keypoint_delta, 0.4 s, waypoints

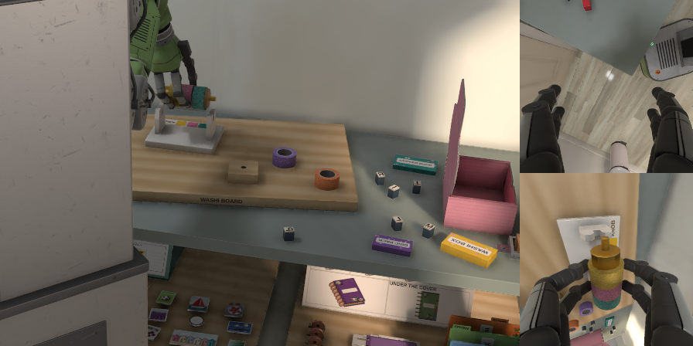R -128 755 1731, 28 93 25, 15 -30 94, 41, tips 19 -28 146, 18 29 146, -18 29 146, -18 -29 146. L -613 721 1522, 7 99 11, 25 9 -96, 126, tips 18 74 147, 18 -74 147, -18 -74 147, -18 74 147. Base. Camera 1707, 3 48 88, 100 -6 0

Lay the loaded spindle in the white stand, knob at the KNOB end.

R500513500501495512497504485t500520493i500472490m500472490r500528490 L500500500500501501500500501 B500500500
